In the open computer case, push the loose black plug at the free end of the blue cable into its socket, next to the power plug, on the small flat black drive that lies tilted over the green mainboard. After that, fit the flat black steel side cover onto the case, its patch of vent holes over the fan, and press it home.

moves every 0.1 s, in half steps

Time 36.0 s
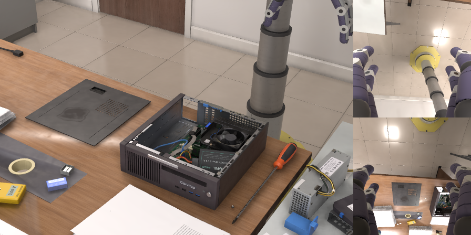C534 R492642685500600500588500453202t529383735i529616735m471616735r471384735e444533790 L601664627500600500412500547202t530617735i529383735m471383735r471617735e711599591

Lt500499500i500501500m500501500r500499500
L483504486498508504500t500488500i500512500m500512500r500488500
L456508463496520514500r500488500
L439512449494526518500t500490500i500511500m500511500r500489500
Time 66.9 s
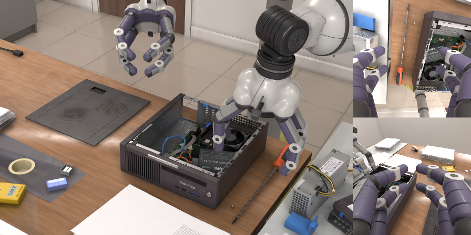C534 R477673578489534406401500512020t529477734i529523735m471523735r471477735e430661759 L551701520494599508409491540146t530586735i529414734m471414735r471586734e646631588

R500500500e496488498
hold
hold
R513510471
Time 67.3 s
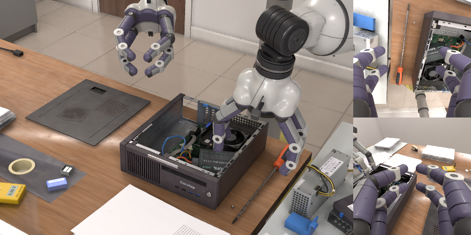C534 R477673578489534407401500512020t529477734i529523735m471523735r471477735e430660759 L551701520494599508409491540146t530586735i529414734m471414735r471586734e646631588

R525520443
R532524432e544508440
R531524435e543504443
R530522436e546506443
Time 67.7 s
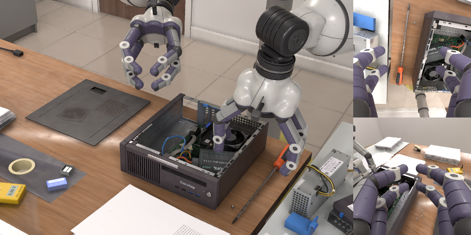C534 R483677565489535407401500512020t529477734i529523735m471523735r471477735e438661747 L551701520494599509409491540146t530586735i529414734m471414735r471586734e646631588

R530522433e549508443
R529524434e549506446
R531522435
R531522435
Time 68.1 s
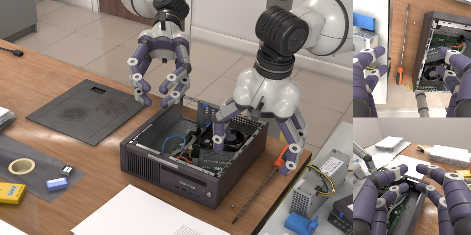C534 R489682550489535407401500512020t529477734i529523735m471523735r471477735e449662735 L551701520494599509409491540146t530586735i529414734m471414735r471586734e645631588

R528522440e553502451
R518514462e533500470
hold
hold
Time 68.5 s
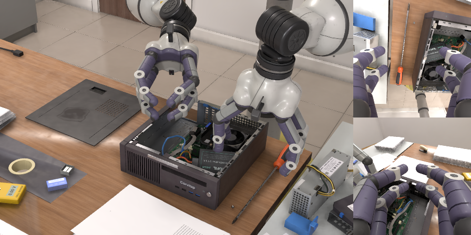C534 R493685542489534407401500512020t529477734i529523735m471523735r471477735e456662729 L551701520494599509409491540146t530586735i529414734m471414735r471586734e646631588

hold
R506514492507512505500
R511526488515524511500
R520528486517530514500
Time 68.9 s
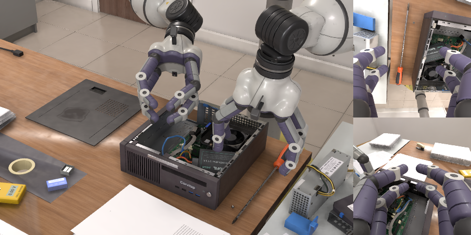C534 R493688541481538410402496519020t529478734i529523735m471523735r471477735e462662724 L551701520494599508409491540146t530586735i529414734m471414735r471586734e646631588

R514528488517532514500e587482433
R514528488517532514500e594478435
R514528488517530514500e599478438
R512530493516526513500e596482446
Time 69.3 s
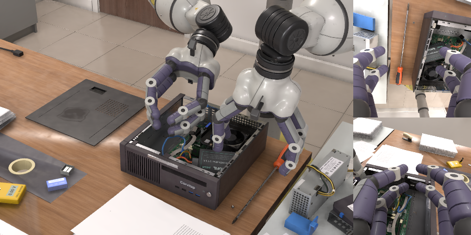C534 R495695539458546422409482538020t529478734i529523735m471523735r471477735e480658712 L551701520494599509409491540146t530586735i529414734m471414735r471586734e645631588

R509530495512524511500e588486458
R504530499509520508500e572490468
R504532502508514506500
R498532504505508503500
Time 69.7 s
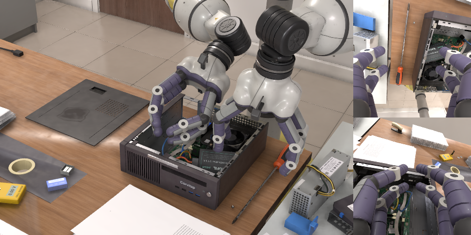C534 R495702539445548432417474549020t529477734i529523735m471523735r471477735e495657705 L551701520494599509409491540146t530586735i529414734m471414735r471586734e646631588

R498532507503504503500
R496534508501502502500
R496534508
R497520505
